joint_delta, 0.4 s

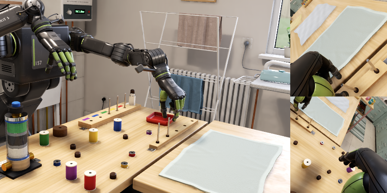R joints 94 62 -62 127 77 -98 61, 417 -232 241, 0 0 -100, 100 0 0, 96, tips 15 -12 123, 21 106 124, 4 106 125, -13 107 122, -28 104 102. L joints 82 1 -66 39 51 -65 26, 707 21 93, -1 0 -100, -98 19 1, 15, tips 15 -26 125, 16 -68 125, 6 -43 74, -10 -40 66, -22 -39 59. Torso joints 392. Base. Camera 1218 -1018 476, -49 83 -26, 85 53 6

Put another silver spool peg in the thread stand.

R501500500499501500499500 L501501463502508513534500t501500499i500501500m500500500r500500500l500500500 B500500500
